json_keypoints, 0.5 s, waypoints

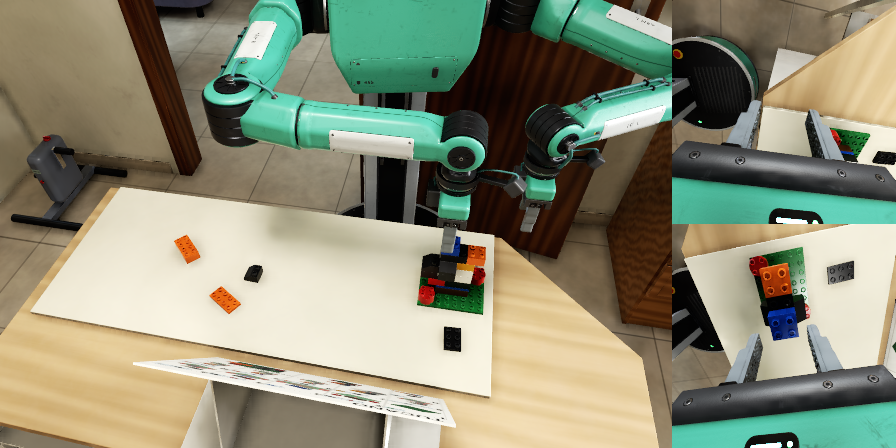R 566 62 178, 0 1 -100, 98 -18 0, 52. L 459 237 111, 1 0 -100, 98 -18 1, 52. Base. Camera 1188 -89 877, -68 -5 -73, -3 100 -5
{"right": {"points": [566.3, 61.5, 297.9, 531.3, 68.8, 177.9, 601.7, 55.9, 178.0]}, "left": {"points": [458.0, 237.7, 230.5, 494.2, 231.0, 110.8, 423.8, 243.6, 110.2]}, "base": [0.0, 0.0, 0.000]}

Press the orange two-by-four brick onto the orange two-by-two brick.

{"right": {"points": [526.6, -130.1, 265.3, 494.7, -115.1, 145.1, 560.0, -144.4, 145.4]}, "left": {"points": [458.0, 236.9, 230.5, 494.2, 230.4, 110.8, 423.7, 243.0, 110.2]}, "base": [0.0, 0.1, 0.000]}
